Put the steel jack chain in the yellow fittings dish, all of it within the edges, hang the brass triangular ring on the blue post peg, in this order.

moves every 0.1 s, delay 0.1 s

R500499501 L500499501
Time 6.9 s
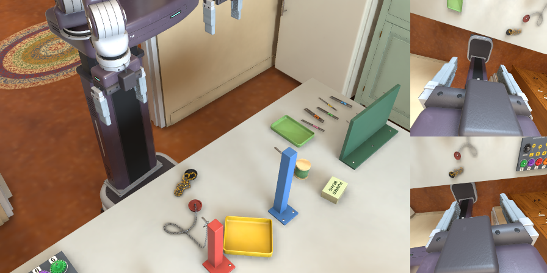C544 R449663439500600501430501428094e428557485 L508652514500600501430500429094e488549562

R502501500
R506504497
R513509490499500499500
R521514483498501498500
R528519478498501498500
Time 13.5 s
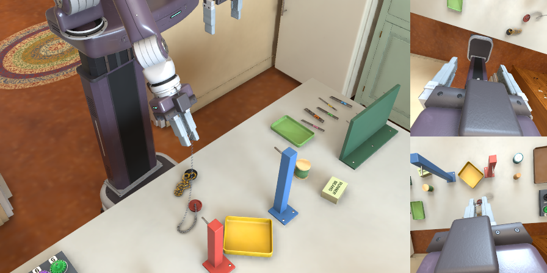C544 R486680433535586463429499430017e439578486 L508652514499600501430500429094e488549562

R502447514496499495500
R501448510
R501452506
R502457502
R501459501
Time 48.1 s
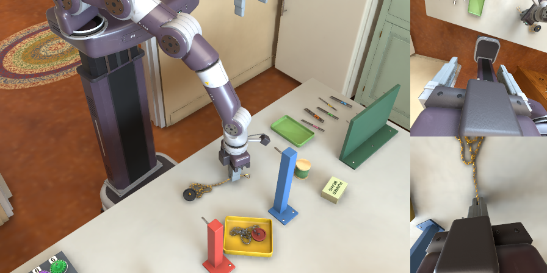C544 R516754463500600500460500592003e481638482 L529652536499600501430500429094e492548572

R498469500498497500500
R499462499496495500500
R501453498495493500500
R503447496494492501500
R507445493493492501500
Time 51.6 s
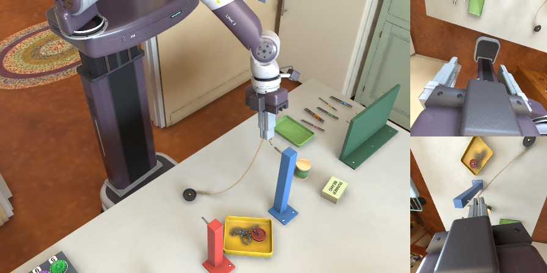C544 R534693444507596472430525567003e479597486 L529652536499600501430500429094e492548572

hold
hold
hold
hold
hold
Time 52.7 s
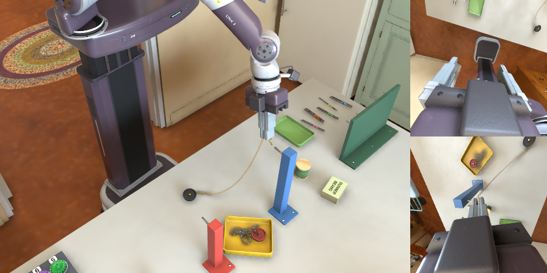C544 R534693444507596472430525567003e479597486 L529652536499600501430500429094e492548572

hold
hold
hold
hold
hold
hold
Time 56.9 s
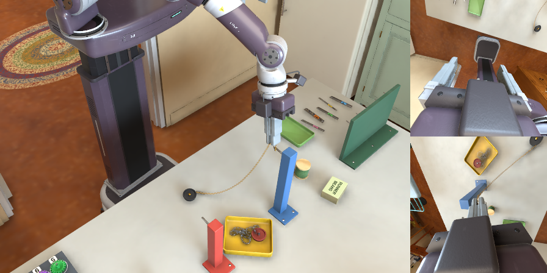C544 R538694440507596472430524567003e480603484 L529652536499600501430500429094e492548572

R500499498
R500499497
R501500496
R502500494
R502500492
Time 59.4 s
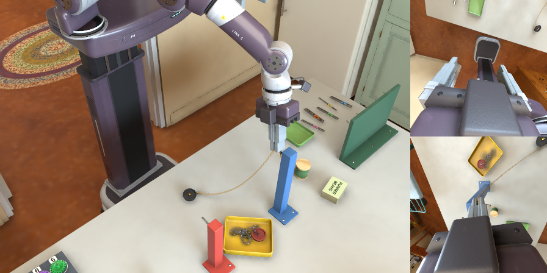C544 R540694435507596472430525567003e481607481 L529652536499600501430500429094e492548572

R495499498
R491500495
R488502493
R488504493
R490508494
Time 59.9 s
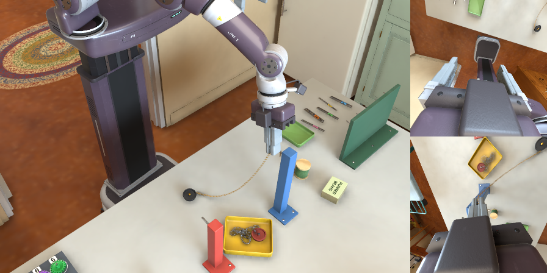C544 R536695433507596472430525567003e480606480 L529652536499600501430500429094e492548572

R493512496
R496514497
R497514499
R498512500
R500509501
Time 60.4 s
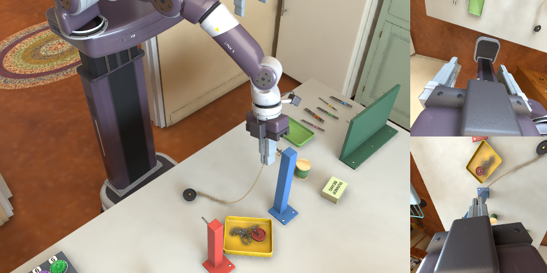C544 R534702431507596472430524567003e479609478 L529652536499600501430500429094e492548572

R500504502
hold
hold
hold
hold
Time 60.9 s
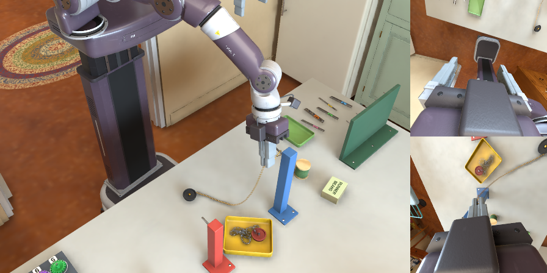C544 R534704432507596472430525567003e480611478 L529652536499600501430500429094e492548572

hold
hold
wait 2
R499499500500500500511
hold
hold
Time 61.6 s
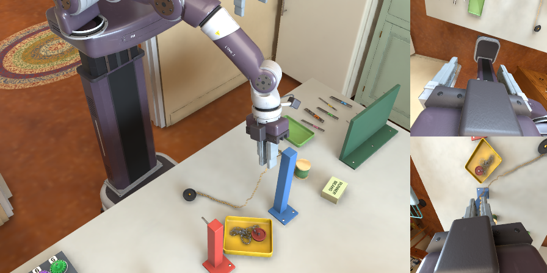C544 R534704431507596472430525567014e480611478 L529652536499600501430500429094e492548572

hold
R497498500
R494494500
R490488500
R486481500
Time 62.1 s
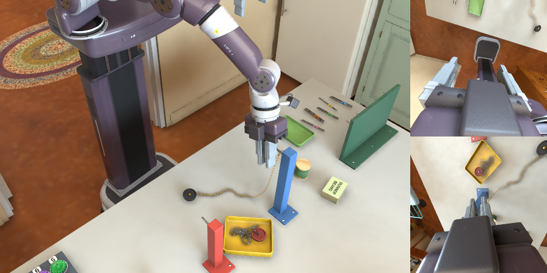C544 R533703431507596472430525567014e479610478 L529652536499600501430500429094e492548572

R483475504
R481470514
R481468522500500501536
R483468524
R486474522
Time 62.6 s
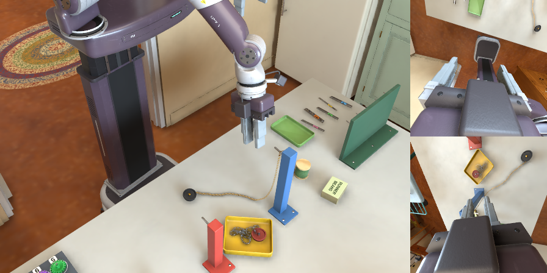C544 R524689438507596471430525566041e473592482 L529652536499600501430500429094e492548572

R491481515
R494489508
R497496504
hold
hold
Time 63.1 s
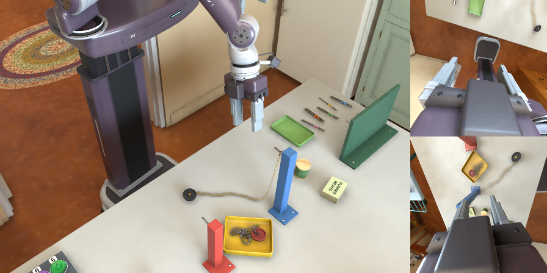C544 R521682443506596472430524567050e469583487 L529652536499600501430500429094e492548572

hold
hold
hold
R499498500
hold
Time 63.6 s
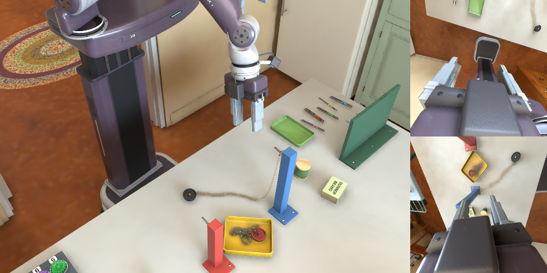C544 R521682443506596472430524567050e469583487 L529652536499600501430500429094e492548572

hold
R498499501
hold
hold
hold
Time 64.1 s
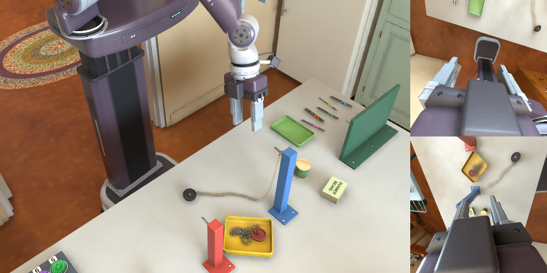C544 R521682443506596472430524567050e469583487 L529652536499600501430500429094e492548572

hold
hold
hold
hold
hold
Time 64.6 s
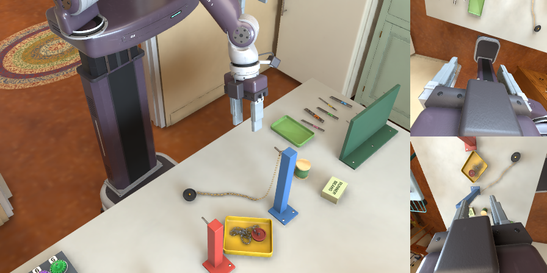C544 R521682443506596472430524567050e469583487 L529652536499600501430500429094e492548572

hold
hold
hold
hold
hold
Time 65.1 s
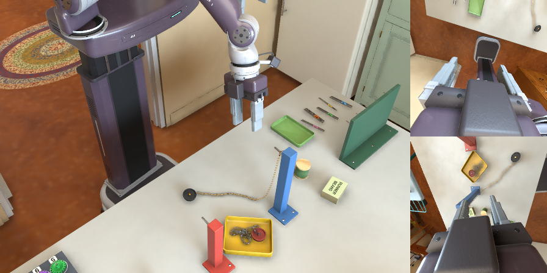C544 R521682443506596472430524567050e469583487 L529652536499600501430500429094e492548572

done
